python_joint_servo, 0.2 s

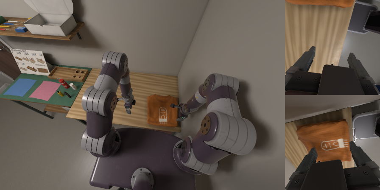R joints 11 18 64 93 139 7 -59, 368 -228 1043, 19 4 -98, -98 2 -19, 94. L joints -5 40 27 111 -87 0 1, 367 162 1045, 2 0 -100, -100 1 -2, 94. Torso joints 967. Base. Camera 11 10 1829, 53 8 -85, 15 -99 0
right.servo_j([0.185, 0.307, 1.121, 1.625, 2.434, 0.121, -1.031])
right.gripper.move(0.094)
left.servo_j([-0.085, 0.706, 0.478, 1.939, -1.513, -0.003, 0.019])
left.gripper.move(0.094)
torso.move(0.967)
base.move(0.000, 0.000, 0.000)

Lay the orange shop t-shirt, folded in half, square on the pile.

finish()
